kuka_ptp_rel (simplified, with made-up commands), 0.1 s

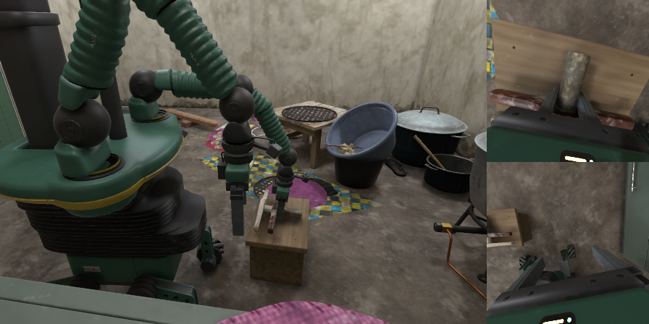R joints -3 19 -6 128 4 33 -6, 396 -212 558, 0 0 -100, 0 -100 0, 110. L joints 4 86 0 66 -3 32 -12, 529 232 245, -7 1 -100, -17 -99 0, 41. Torso joints 280. Base. Camera 443 -796 972, -5 90 -43, 100 5 -2

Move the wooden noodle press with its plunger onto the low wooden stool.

L: GRIP(1.0)
